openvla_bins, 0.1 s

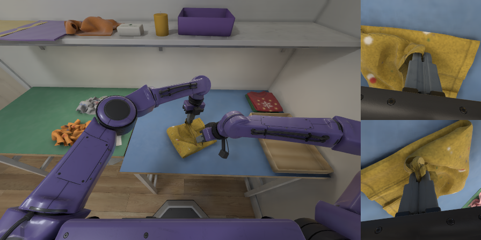R 93 93 574, -44 37 82, -87 7 -49, 5. L 51 1 650, -15 70 69, 93 -13 33, 3. Base. Head 0 50. Camera 556, 0 -64 -77

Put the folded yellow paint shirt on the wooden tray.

132 128 130 128 128 128 0 131 128 130 128 128 128 1 128 128 128 128 128
